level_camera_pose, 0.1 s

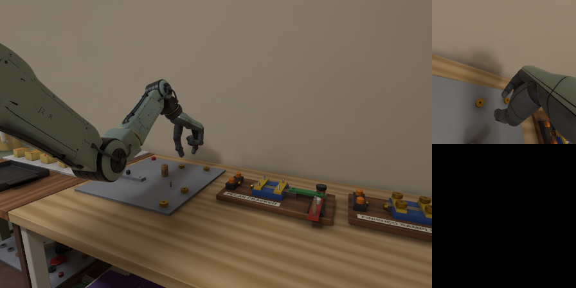R -106 272 969, 0 100 0, 78 0 63, 21, tips 20 26 148, 20 80 149, 8 52 89, -13 48 79. Base. Camera 362, 0 24 97, 100 0 0
R474568492500600500578500563021t500500500i500500500m500500500r500500500 B500500500

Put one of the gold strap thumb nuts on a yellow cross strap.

R467571498500600500569500572020t500502501i499500500m500500502r500500502
